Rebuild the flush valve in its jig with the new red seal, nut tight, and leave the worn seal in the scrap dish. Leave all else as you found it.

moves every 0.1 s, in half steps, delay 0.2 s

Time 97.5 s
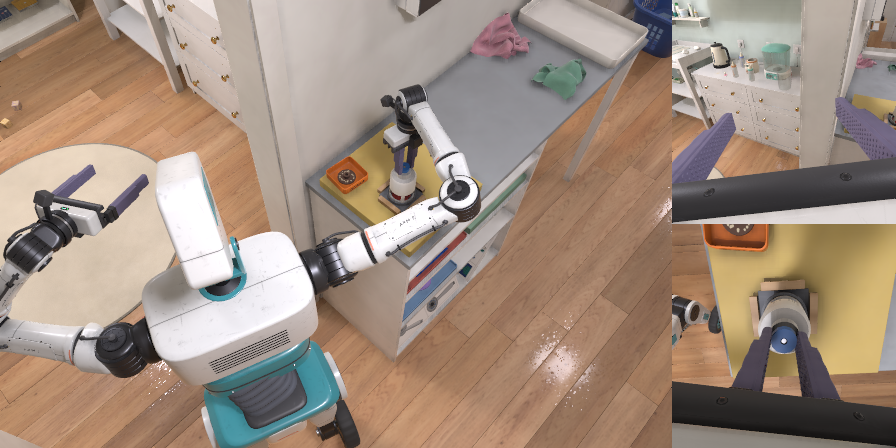C557 R536810495500600499593501536031e558747423 L371734435531529591595491471128e302770359

R502500501500608500500
R502500501501608498500
R500500500501608498500
R500500500501608498500
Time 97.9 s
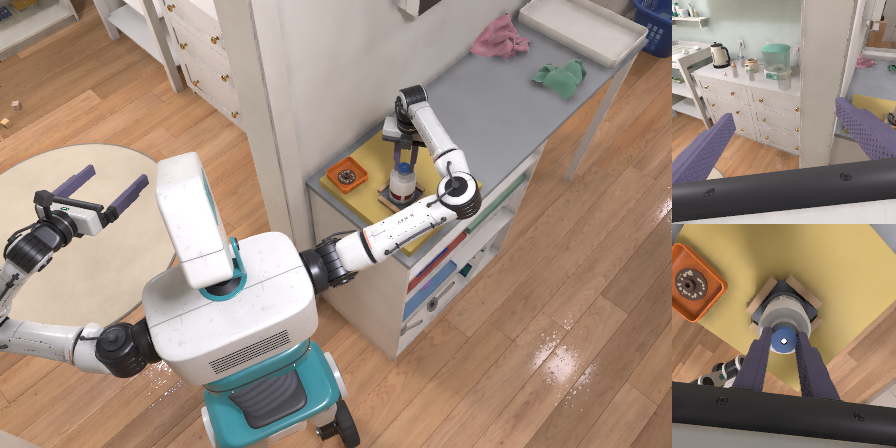C557 R536811495499600500590501456031e556742422 L371734435531529591595491471128e302770359

R500500500500608500500
R500500500500608500500
R500500500500608500500e487476500
R500500500500608500500
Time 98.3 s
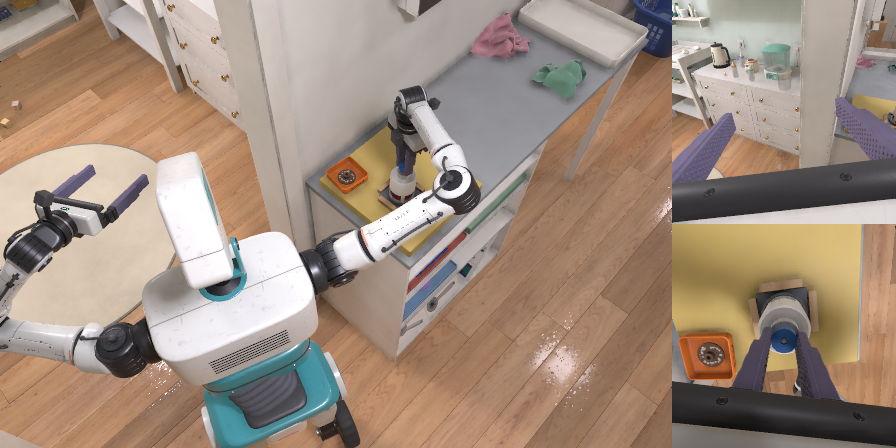C557 R536811495500600500529500404031e553736422 L371734435531529591595491471128e302770359

R500500500500608500500
R500500500500600500500
R500500500500562500500
hold
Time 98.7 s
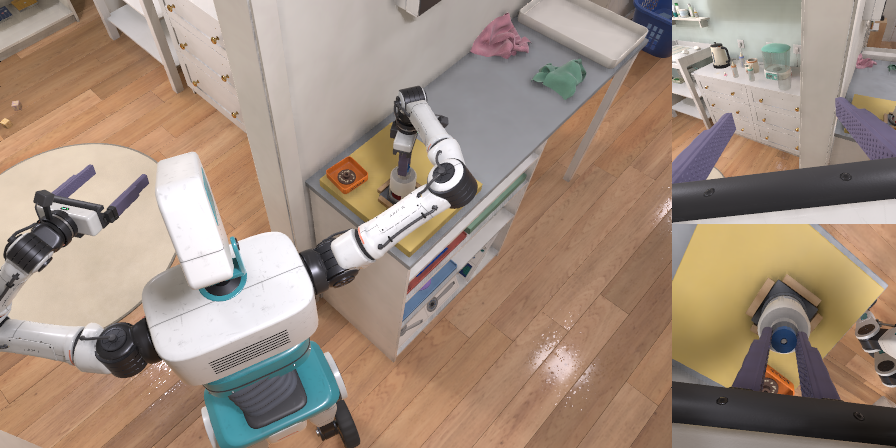C557 R536811495500600500450500413031e549729422 L371734435531529591595491471128e302770359

hold
R500500500500500500500
R500500500500502500512
hold
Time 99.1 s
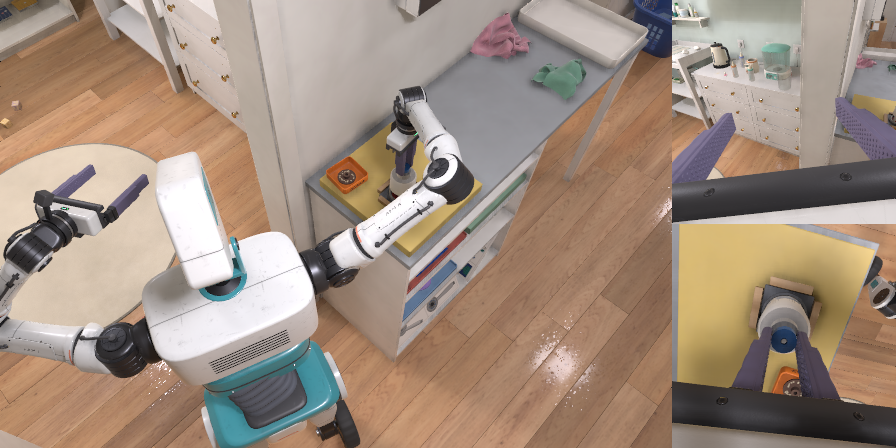C557 R536811495500600500435500424031e549728422 L371734435531529591595491471128e302770359

hold
hold
hold
hold
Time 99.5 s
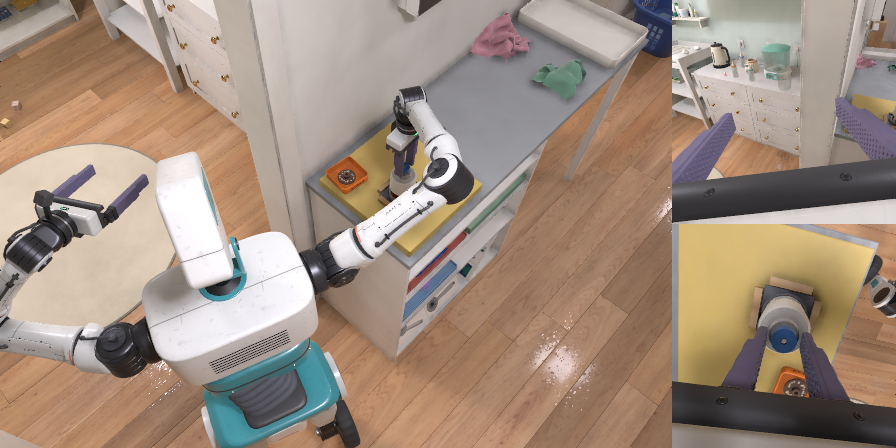C557 R536811495500600500435500424043e549728422 L371734435531529591595491471128e302770359

R500500500500492500500
R500500500500456500500
R500500500500416500500
R500500500500398500500
R500500500500396500500
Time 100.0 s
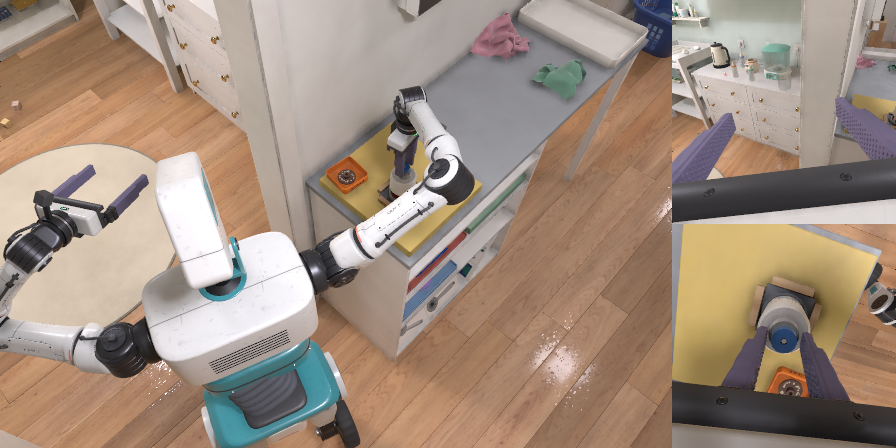C557 R536811495500600500454500411043e551731422 L371734435531529591595491471128e302770359

R502500501500396500500
R502500501500396500500
R500500500500396500500
R500500500500396500500
